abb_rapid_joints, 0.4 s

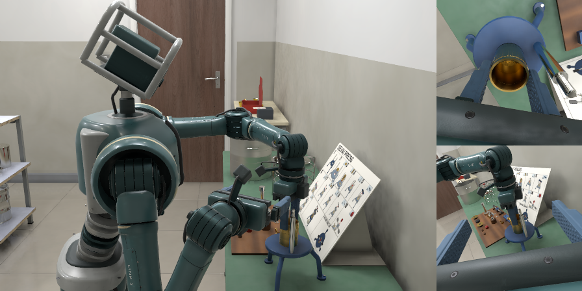R joints 2 21 57 139 -68 93 -22, 301 -279 324, 60 79 -7, 80 -61 -3, 110. L joints 93 2 -91 80 -87 90 -147, 442 -70 163, 0 0 -100, 71 71 0, 48. Torso joints 366. Base. Camera 88 -1098 655, 15 96 -26, 99 -15 0
T_ROB_R: MoveAbsJ [1.7,21.3,57.1,139.4,-67.6,93.0,-21.9], vmax, fine, tool0;
T_ROB_R: g_MoveTo 110.0;
T_ROB_L: MoveAbsJ [93.2,2.1,-90.8,80.1,-86.6,89.7,-147.1], vmax, fine, tool0;
T_ROB_L: g_MoveTo 48.4;
Set_torso [366.1];
Set_base [0.0,0.0,0.0];

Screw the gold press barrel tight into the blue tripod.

T_ROB_R: MoveAbsJ [1.7,21.4,57.0,139.4,-67.7,92.9,-21.8], vmax, fine, tool0;
T_ROB_L: MoveAbsJ [93.2,2.2,-90.8,80.0,-86.6,89.8,-150.6], vmax, fine, tool0;
T_ROB_L: g_MoveTo 38.3;
Set_base [0.0,-0.2,0.0];
